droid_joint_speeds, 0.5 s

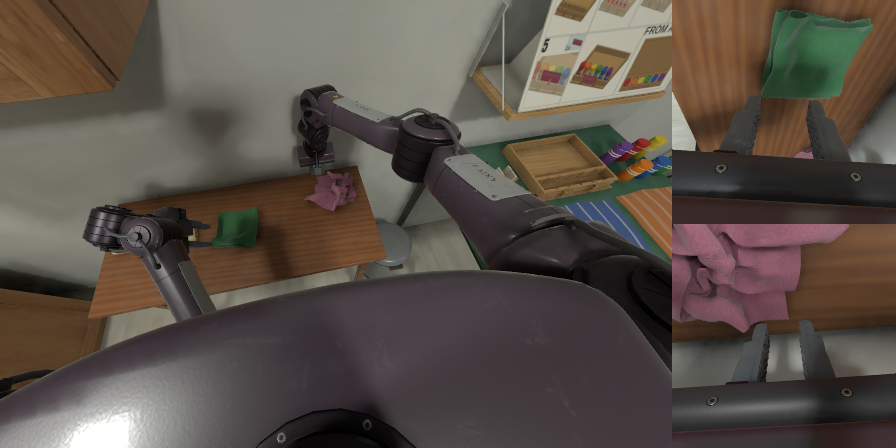R joints 73 1 -86 34 -68 -18 118, 644 -53 837, 18 0 -98, 0 100 0, 25. L joints 2 -7 18 115 46 -113 -153, 433 290 891, 25 -33 -91, 97 2 26, 40. Torso joints 767. Base. Head -12 63. Camera 118 -12 1457, 44 -9 -89, -20 -98 0

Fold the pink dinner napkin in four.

[-0.03, -0.35, -0.05, -0.76, 0.16, 0.20, -0.38, 0.77, 0.00, 0.00, 0.00, 0.00, 0.00, 0.00, 0.00, 0.64, 0.000, 0.000, 0.000, 0.000, 0.00, 0.00]
